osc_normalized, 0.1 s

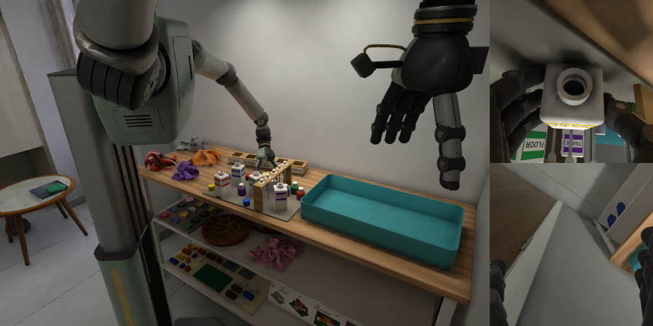R 515 -383 511, 0 0 -100, 0 100 0, 126, tips 0 -75 145, 23 74 147, 0 74 147, -23 74 147. L 369 477 39, 4 -66 -75, 100 7 -1, 47, tips 0 34 145, 23 -33 146, 0 -31 147, -23 -31 147. Base. Camera 289 -753 670, -2 91 -41, 100 0 -5

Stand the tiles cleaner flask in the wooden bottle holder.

[0.000, 0.000, 0.000, 0.000, 0.000, 0.000, -1.00, 0.000, 0.000, 0.000, 0.000, 0.000, 0.000, 0.000, 0.000, 0.000, 0.000, 0.000, 0.000, 0.000, 0.000, 0.000, 0.000, 0.000, 0.000, 0.47, 0.000, 0.000, 0.000, 0.000, 0.016, 0.001, 0.000, 0.000, 0.000, 0.000, 0.000, 0.000, 0.000, 0.000, 0.000]
